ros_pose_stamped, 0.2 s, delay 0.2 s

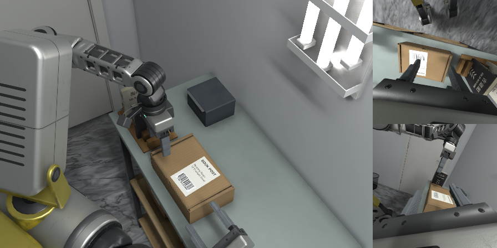R 273 -228 164, 37 93 3, 75 -31 59, 70. L 376 -19 184, -4 -10 -99, 42 90 -11, 70. Base. Camera -115 -482 1073, 50 38 -77, 59 -81 -1
right_pose: {position: {x: 0.2726, y: -0.2282, z: 0.1639}, orientation: {x: -0.429, y: -0.551, z: -0.687, w: 0.200}}
right_gripper: {position: 0.0696}
left_pose: {position: {x: 0.3764, y: -0.0192, z: 0.1841}, orientation: {x: -0.218, y: -0.974, z: 0.055, w: 0.009}}
left_gripper: {position: 0.0696}
base: {forward: 0.0000, left: 0.0000, turn_left: 0.000}

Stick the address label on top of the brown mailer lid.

right_pose: {position: {x: 0.2727, y: -0.2282, z: 0.1637}, orientation: {x: -0.429, y: -0.550, z: -0.688, w: 0.200}}
left_pose: {position: {x: 0.3781, y: 0.0049, z: 0.2023}, orientation: {x: -0.199, y: -0.977, z: 0.071, w: 0.015}}
